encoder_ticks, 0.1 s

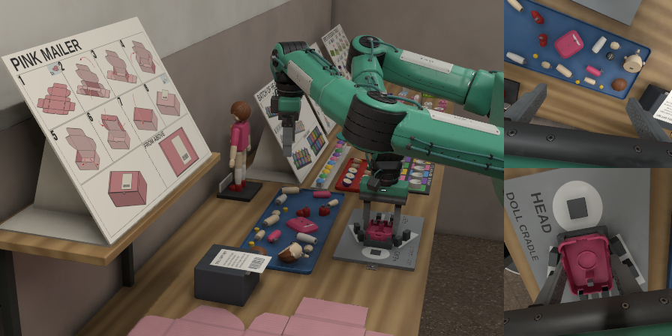R joints 104 18 -113 122 91 -67 22, 404 -16 47, 1 0 -100, 98 -18 1, 59. L joints 104 11 -88 75 102 -98 65, 635 -13 250, 0 0 -100, 0 100 0, 110. Torso joints 553. Base. Camera 538 1589 773, 11 -93 -34, -99 -12 1
3233,2249,761,3440,3086,1282,2300,59,3228,2176,1044,2898,3206,936,2782,110,553,0,0,2048

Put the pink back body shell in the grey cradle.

3234,2249,760,3442,3085,1281,2302,69,3228,2176,1044,2898,3206,936,2782,110,553,0,0,2048
